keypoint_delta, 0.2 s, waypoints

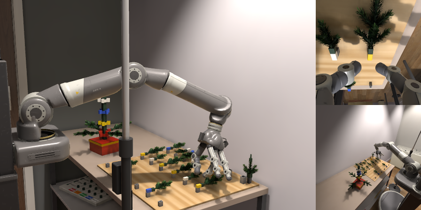R 188 582 1429, -29 92 -27, 56 -7 -83, 26, tips 0 -26 176, 30 125 157, 0 24 178, -30 124 157. Base. Camera 1436, 0 21 98, 100 -1 0

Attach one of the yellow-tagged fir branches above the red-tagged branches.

R504520496500501502506500495t500500500i500500500m500500500r500500500 B500500500
